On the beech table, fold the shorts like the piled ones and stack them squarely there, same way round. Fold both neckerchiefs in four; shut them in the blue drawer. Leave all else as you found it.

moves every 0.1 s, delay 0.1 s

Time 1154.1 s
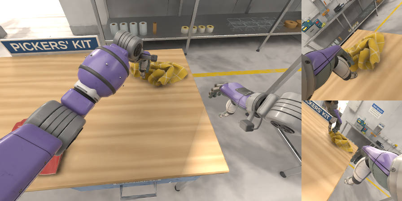C553 R561602324492597525474474593060t515510624i521584625m504584625r487585621e622557235 L495607372500600500477500403026t515474625i521433625m504433625r487432622e449571285 E495552

L501511501500495501500
L502512501500496500500
L502514501500497500500
L501515501500497500500
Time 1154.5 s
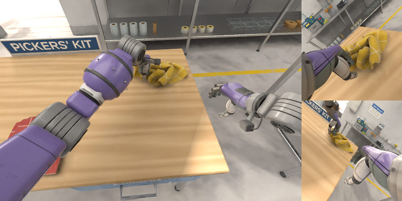C553 R561602324492597525474474593060t515510624i521584625m504584625r487585621e622557235 L495612373500600500483500401026t515474625i521433625m504433625r487432622e452572285 E495552

L502514502
L505511501500498500500
L508505501
L510502500
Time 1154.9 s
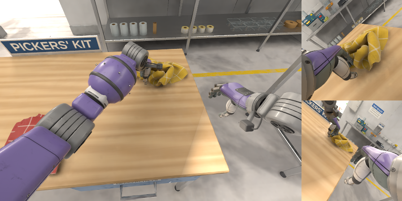C553 R561602324492597525474474593060t515510624i521584625m504584625r487585621e623557235 L497617373500600500486500401026t515474625i521433625m504433625r487432622e454572284 E495552

L510501500e504496503
L510501499e502495504
L507500500e501495503
L504500500e501497502
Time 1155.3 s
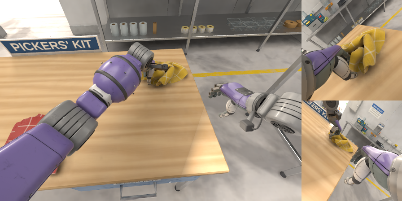C553 R561602324492597525474474593060t515510624i521584625m504584625r487585621e622557235 L501617373500600500487500401026t515474625i521433625m504433625r487432622e456571285 E495552

hold
hold
L500500500
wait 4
Lt500494500i500505500m500505500r500504500
Lr500505500
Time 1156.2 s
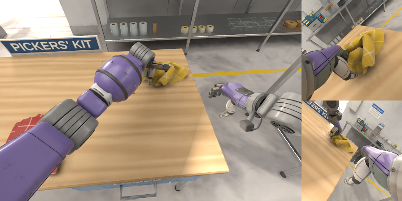C553 R561602324492597525474474593060t515510624i521584625m504584625r487585621e623557235 L501617373500600500487500401026t515474625i521433625m504433625r487432622e457570286 E495552

Lt500494500i500505500m500505500r500505500
Lt500495500i500505500m500505500r500505500
Lt500495500i500505500m500505500r500505500
Lt499495500i500506500m500505500r500505500
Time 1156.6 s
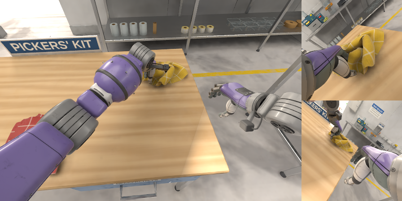C553 R561602324492597525474474593060t515510624i521584625m504584625r487585621e622557235 L501617373500600500486500401011t516466625i521440626m504440625r487439622e457570286 E495552

Lt499495500i500506500m500505500r500505500
Lt500495500i500506500m500505500r500505500
Lt500494500i500506500m500506500r500505500
Lt500493500i500507499m500506500r500505500
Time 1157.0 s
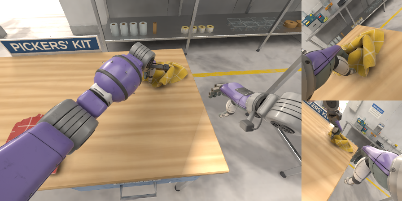C553 R561602324492597525474474593060t515510624i521584625m504584625r487585621e622557235 L501617373500600500486500401000t515461625i521446626m504446626r487445622e457570286 E495552

Lt500493499i500507498m500506499r500506500
Lt501492498m500502499r500506500
Lt503474490i498516493m501508496
Lt505459481i496523489m502512494
